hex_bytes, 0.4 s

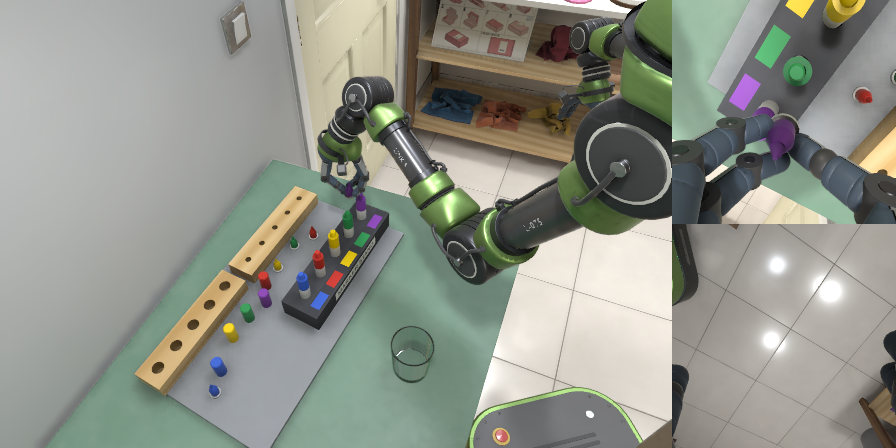R 565 854 1002, 0 100 0, -21 0 98, 126, tips 0 -75 146, 12 74 147, -12 74 147. L -33 773 761, 9 99 -5, -100 9 4, 3, tips 0 11 144, 12 -15 148, -12 -2 144. Base. Camera 935, -6 76 65, 100 8 0

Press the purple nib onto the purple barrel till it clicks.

8008008008008008000008008008008008008008008008007AA77981D801809801FFF800800800800800800800800800800800800
